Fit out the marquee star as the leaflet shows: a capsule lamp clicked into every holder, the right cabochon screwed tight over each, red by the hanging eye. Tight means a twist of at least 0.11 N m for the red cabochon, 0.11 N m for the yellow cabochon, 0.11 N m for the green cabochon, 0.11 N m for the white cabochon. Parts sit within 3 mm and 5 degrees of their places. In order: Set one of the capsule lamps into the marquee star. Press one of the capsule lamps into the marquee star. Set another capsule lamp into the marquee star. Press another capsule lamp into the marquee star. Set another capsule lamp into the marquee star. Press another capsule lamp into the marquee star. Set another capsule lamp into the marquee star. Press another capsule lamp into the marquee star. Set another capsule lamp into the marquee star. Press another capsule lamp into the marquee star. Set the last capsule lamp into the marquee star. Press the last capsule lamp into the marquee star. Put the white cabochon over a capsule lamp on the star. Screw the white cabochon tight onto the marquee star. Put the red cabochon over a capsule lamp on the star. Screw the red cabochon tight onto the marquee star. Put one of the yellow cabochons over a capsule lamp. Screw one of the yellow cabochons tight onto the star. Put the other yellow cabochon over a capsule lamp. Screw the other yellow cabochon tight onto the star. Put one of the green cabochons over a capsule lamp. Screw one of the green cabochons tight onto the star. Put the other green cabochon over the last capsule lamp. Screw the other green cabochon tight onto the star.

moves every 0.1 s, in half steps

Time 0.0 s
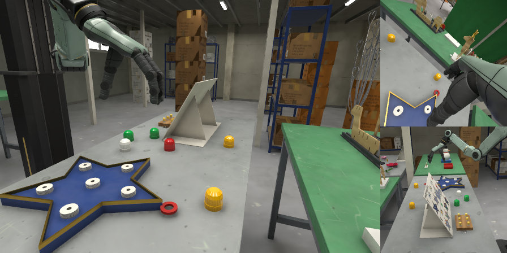C516 R465517376500600500599500484115t519487648i527625649m505626650r484626645e396495444

hold
Rm500498500
Ri497500500m500477498r500488501
Ri495500500m501448482r500451492
Ri493500499m502435455r502429465
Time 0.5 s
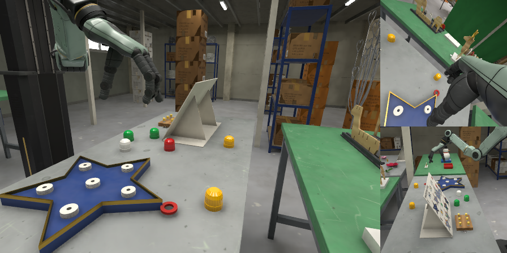C516 R465517376500600500599500484100t519487648i524625649m506587641r483594644e396495444

Rm502452449r503438437
Rm502478463r503470444
Rm501495485r501494468
Rm501498492
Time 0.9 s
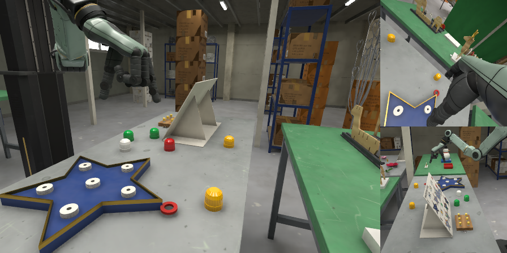C516 R465517376500600500599500484081t520487647i520621650m508553595r486548581e396495444

Ri499500500m500500494
R500502511t500503501i500497500
R500506530t500507501i500494500
R501514555t500510501i500491500
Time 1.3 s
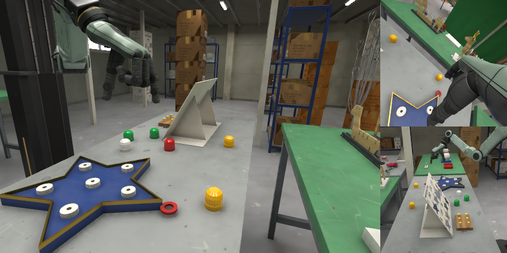C516 R465518380500600500599500484073t520492649i520615650m508553590r486548580e396497446

R502520579t500511501i500491500
R501522596500502500500t500511500i500490500
R501524602t500511500i500489500
R503526603t500510500i500489500
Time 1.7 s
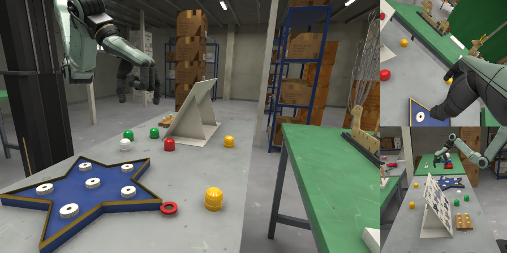C516 R465523401500600499599499483053t520506649i520602650m508553590r486548580e392507461

R503526601t500510500i500489500
R503526601502502501500t500510500i500489500
R503526603t500509500i500489500
R502526605502502501500t500509500i500489500
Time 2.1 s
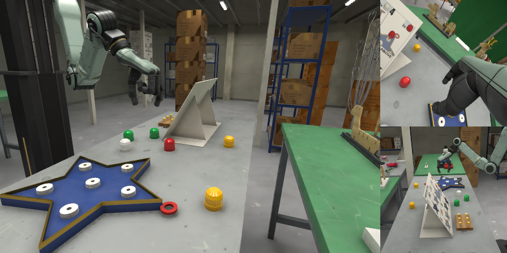C516 R465529424500600499598500482035t520517649i520589650m508553590r486548580e386515478

R501526602t500510500i501489500
R502526600t500510500i500494500
R503526601502502501500t500510500i500495500
R503526603t500500499r500500499
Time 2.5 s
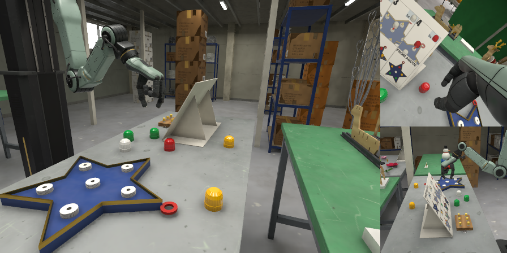C516 R466535447500600500598500480019t520528649i520581650m508553590r486548580e377520492

R501524602t501511497i502485496m500500498r500500498
R501524602501502498500t500501500i500499500m500499500r500500499
R503526603t500503500m500500501
R503526603t499498501i499506501m500500501r500500501
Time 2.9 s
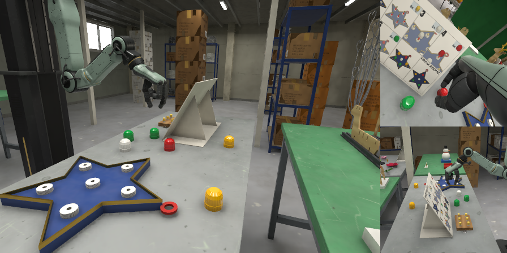C516 R466540470500600499598500479015t520531648i521578650m508552590r486548579e366521502

R502526600502502501500t501513497i502488496m500500498r500500499
R502526600t500502500i500501500m500500499r500500501
R503524603m500500501
R503524603503502499500m500500501
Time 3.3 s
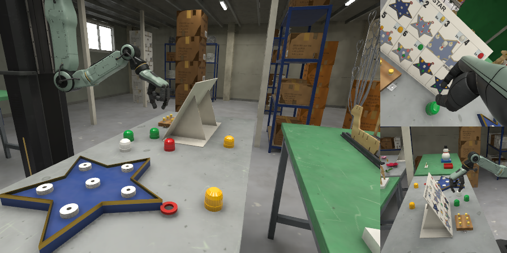C516 R466546493500600499597500477011t520535648i521577650m508552589r486548580e357521504

R501526602m500500501
R501526602
R503526601
R504526599
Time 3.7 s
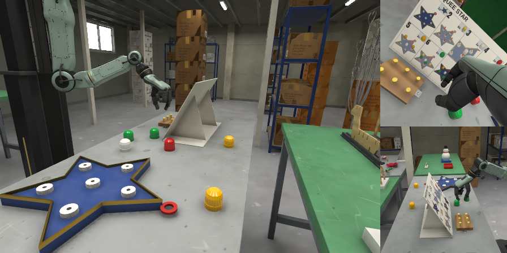C516 R466552516500600499597500476013t520533648i521579650m508552590r486548580e355521502

R503526597502502501500
R502524579
R501520555
R500512530
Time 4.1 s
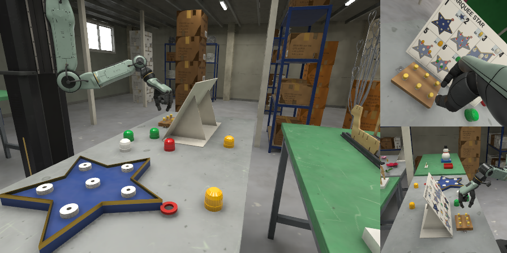C516 R466557532500600499597500475013t520533648i521579650m508552590r486548580e359521501

hold
hold
hold
hold
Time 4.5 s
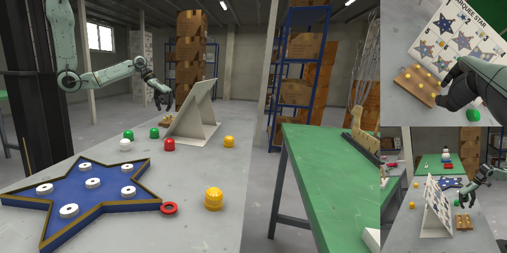C516 R466557532500600500597500475013t520533648i521579650m508552590r486548580e359521502

R502520501
R504538502
R502542501
R500540500t500501500i500499500
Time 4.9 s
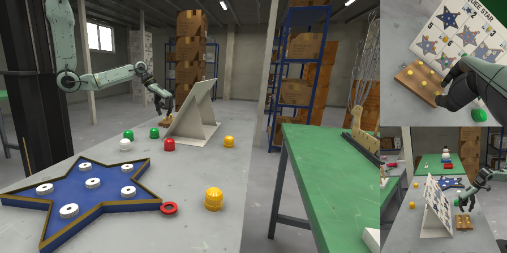C516 R466564532499600500597501476013t520533648i521579650m508552590r486548580e359521501

R498538499t500503500i500498500m500500499r500500499
R498532499t500507499i500494499m500500496r500500497
R500522500t500502500i500498500m499500500r501500500
R500510500t499503500i500496500m500500501r500500501
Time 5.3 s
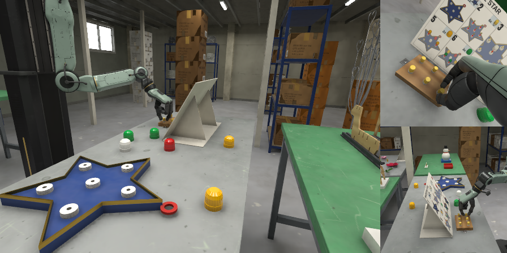C516 R466571532499600500597501476007t520538648i521575650m508552588r487548579e358521501

R500504500
Rt500502500i501496500
Rt500503500i500496500
Ri500496500
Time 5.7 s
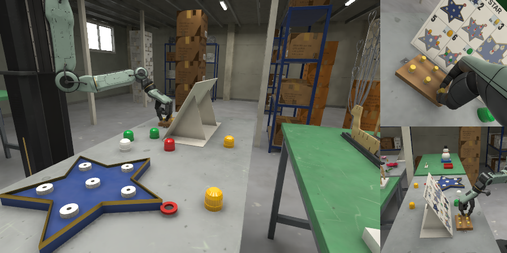C516 R466571532500600500597500476003t519540648i521571650m508552589r486548580e358521501

Rt500503500i500496500
Rt500501500i500498499
R500496500t501505499i501495498m500500498r500500497
R498480499t501509497i501491497m500500496r500500496
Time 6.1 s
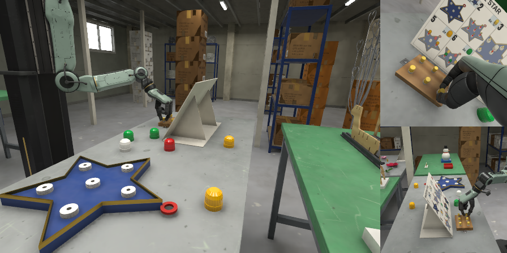C516 R466570532500600500597500476002t519540649i521570650m508553589r486548578e358521501

R500462496
R497442475500502500500t501510497i501491497m500500496r500500496
R496432448500504500500m500500496
R494448422500504500500t501509498m500500496r500500497
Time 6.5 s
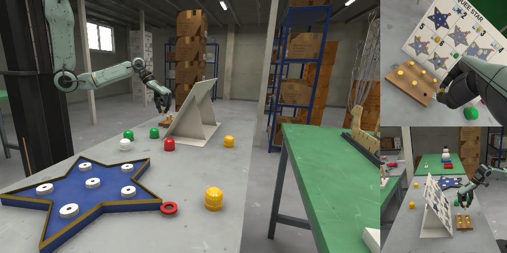C516 R466557524500600500596500474001t519541648i522569650m508553583r486549574e357521501

R492468404500506500500m500500496r500501497
R492482395500508500500
R491492390497508501500m500500496r500501497
R491498390497508501500
